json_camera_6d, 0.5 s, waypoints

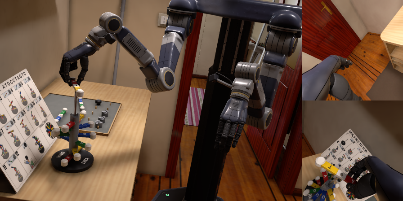R -263 -64 1121, -14 94 30, -91 0 -42, 10, tips 14 34 124, 24 59 125, 5 59 125, -11 42 56, -22 42 51. L 233 127 1067, -12 93 36, 41 -28 87, 96, tips 15 12 123, 21 -106 124, 4 -106 125, -13 -107 122, -28 -104 102. Base. Camera 1417, 12 -93 -35
{"right": {"position": [-0.263, -0.064, 1.121], "rotation": [0.397, 0.333, -0.856, -0.908, 0.002, -0.420], "gripper": 0.010, "thumb": [0.014, 0.034, 0.124], "index": [0.024, 0.059, 0.125], "middle": [0.005, 0.059, 0.125], "ring": [-0.011, 0.042, 0.056], "little": [-0.022, 0.042, 0.051]}, "left": {"position": [0.233, 0.127, 1.067], "rotation": [-0.904, -0.251, 0.347, 0.411, -0.279, 0.868], "gripper": 0.096, "thumb": [0.015, 0.012, 0.123], "index": [0.021, -0.106, 0.124], "middle": [0.004, -0.106, 0.125], "ring": [-0.013, -0.107, 0.122], "little": [-0.028, -0.104, 0.102]}, "base": [0.000, 0.000, 0.000]}

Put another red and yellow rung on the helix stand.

{"right": {"position": [-0.264, -0.051, 1.126], "rotation": [0.397, 0.333, -0.855, -0.908, 0.005, -0.419], "gripper": 0.000, "thumb": [0.017, 0.058, 0.114], "index": [0.022, 0.046, 0.120], "middle": [0.005, 0.047, 0.119], "ring": [-0.011, 0.043, 0.056], "little": [-0.021, 0.041, 0.052]}, "left": {"position": [0.233, 0.127, 1.067], "rotation": [-0.903, -0.251, 0.347, 0.411, -0.278, 0.868], "gripper": 0.096, "thumb": [0.015, 0.012, 0.123], "index": [0.021, -0.106, 0.124], "middle": [0.004, -0.106, 0.125], "ring": [-0.013, -0.107, 0.122], "little": [-0.028, -0.104, 0.102]}, "base": [0.000, 0.000, 0.000]}
